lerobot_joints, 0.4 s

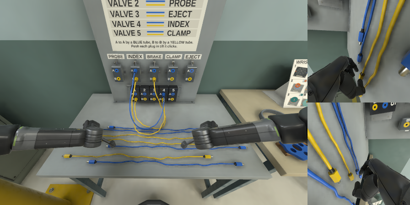R joints 95 44 -125 119 28 -98 74, 443 -319 32, -1 -72 -69, 100 -2 0, 13, tips 17 27 107, 17 67 108, 6 44 74, -10 40 66, -22 39 60. L joints 90 53 -123 114 20 -87 65, 465 373 13, 2 72 -69, -100 3 1, 13, tips 17 -27 107, 17 -67 108, 6 -43 74, -10 -40 66, -21 -39 59. Torso joints 264. Base. Head 0 38. Camera 111 1 562, 75 0 -66, 0 -100 0
{"right_j1.pos": 94.6, "right_j2.pos": 44.1, "right_j3.pos": -125.0, "right_j4.pos": 119.3, "right_j5.pos": 28.3, "right_j6.pos": -97.6, "right_j7.pos": 73.9, "right_grip.pos": 14, "right_thumb_x.pos": 17.1, "right_thumb_y.pos": 27.3, "right_thumb_z.pos": 106.6, "right_index_x.pos": 17.2, "right_index_y.pos": 66.9, "right_index_z.pos": 108.0, "right_middle_x.pos": 6.5, "right_middle_y.pos": 43.8, "right_middle_z.pos": 74.0, "right_ring_x.pos": -10.3, "right_ring_y.pos": 40.4, "right_ring_z.pos": 65.8, "right_little_x.pos": -21.7, "right_little_y.pos": 39.5, "right_little_z.pos": 59.9, "left_j1.pos": 90.4, "left_j2.pos": 53.2, "left_j3.pos": -122.5, "left_j4.pos": 114.5, "left_j5.pos": 19.9, "left_j6.pos": -87.1, "left_j7.pos": 65.4, "left_grip.pos": 14, "left_thumb_x.pos": 17.4, "left_thumb_y.pos": -27.1, "left_thumb_z.pos": 106.6, "left_index_x.pos": 17.2, "left_index_y.pos": -67.2, "left_index_z.pos": 108.0, "left_middle_x.pos": 6.3, "left_middle_y.pos": -43.4, "left_middle_z.pos": 74.3, "left_ring_x.pos": -9.5, "left_ring_y.pos": -39.9, "left_ring_z.pos": 65.9, "left_little_x.pos": -21.4, "left_little_y.pos": -39.4, "left_little_z.pos": 59.3, "t1.pos": 264.3, "forward.pos": 0.0, "left.pos": 0.0, "turn_left.pos": 0.0, "pan.pos": 0.1, "tilt.pos": 37.6}

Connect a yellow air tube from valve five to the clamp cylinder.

{"right_j1.pos": 92.0, "right_j2.pos": 41.8, "right_j3.pos": -126.6, "right_j4.pos": 116.1, "right_j5.pos": 27.4, "right_j6.pos": -96.7, "right_j7.pos": 77.0, "right_grip.pos": 14, "right_thumb_x.pos": 17.1, "right_thumb_y.pos": 26.9, "right_thumb_z.pos": 106.4, "right_index_x.pos": 17.0, "right_index_y.pos": 66.6, "right_index_z.pos": 108.0, "right_middle_x.pos": 6.5, "right_middle_y.pos": 43.9, "right_middle_z.pos": 73.7, "right_ring_x.pos": -10.4, "right_ring_y.pos": 40.5, "right_ring_z.pos": 65.6, "right_little_x.pos": -21.6, "right_little_y.pos": 39.4, "right_little_z.pos": 60.0, "left_j1.pos": 90.3, "left_j2.pos": 52.9, "left_j3.pos": -124.1, "left_j4.pos": 113.8, "left_j5.pos": 18.1, "left_j6.pos": -85.3, "left_j7.pos": 66.2, "left_grip.pos": 14, "left_thumb_x.pos": 17.0, "left_thumb_y.pos": -26.9, "left_thumb_z.pos": 106.7, "left_index_x.pos": 17.2, "left_index_y.pos": -66.9, "left_index_z.pos": 107.9, "left_middle_x.pos": 6.2, "left_middle_y.pos": -43.9, "left_middle_z.pos": 73.9, "left_ring_x.pos": -9.5, "left_ring_y.pos": -40.0, "left_ring_z.pos": 65.6, "left_little_x.pos": -21.2, "left_little_y.pos": -39.5, "left_little_z.pos": 59.3, "t1.pos": 263.8, "forward.pos": 0.1, "left.pos": 0.0, "turn_left.pos": 0.0, "pan.pos": 0.0, "tilt.pos": 37.6}
